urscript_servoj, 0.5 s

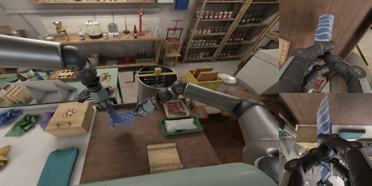R joints 60 49 -72 114 -51 5 -38, 467 -20 242, 2 74 -67, -100 -5 -8, 0, tips 0 -4 144, 23 -4 142, 0 12 150, -23 -4 143. L joints 129 33 -126 119 -58 21 13, 473 146 334, 3 -9 -100, 94 35 0, 0, tips 0 3 143, 23 7 143, 0 -12 150, -23 5 143. Torso joints 851. Base. Camera 135 -9 778, 68 -8 -73, -11 -99 0
servoj([1.0528, 0.8594, -1.2571, 1.9921, -0.8980, 0.0835, -0.6701]) # right
rq_move(255) # right
set_thumb([0.000, -0.004, 0.144]) # right
set_index([0.023, -0.004, 0.142]) # right
set_middle([0.000, 0.012, 0.150]) # right
set_ring([-0.023, -0.004, 0.143]) # right
servoj([2.2500, 0.5829, -2.1975, 2.0834, -1.0147, 0.3609, 0.2303]) # left
rq_move(255) # left
set_thumb([0.000, 0.003, 0.143]) # left
set_index([0.023, 0.007, 0.143]) # left
set_middle([0.000, -0.012, 0.150]) # left
set_ring([-0.023, 0.005, 0.143]) # left
set_torso([0.851])
set_base([0.000, 0.000, 0.0000])

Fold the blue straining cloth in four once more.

servoj([1.0646, 0.8541, -1.2601, 1.9918, -0.9146, 0.0847, -0.6741]) # right
set_thumb([0.000, 0.010, 0.136]) # right
set_index([0.023, -0.005, 0.142]) # right
set_middle([0.000, -0.007, 0.142]) # right
set_ring([-0.023, -0.005, 0.143]) # right
servoj([2.2480, 0.5825, -2.2013, 2.0786, -1.0119, 0.3652, 0.1902]) # left
set_thumb([0.000, -0.009, 0.137]) # left
set_middle([0.000, 0.006, 0.143]) # left
set_ring([-0.023, 0.006, 0.143]) # left
set_base([0.000, 0.000, -0.0002])
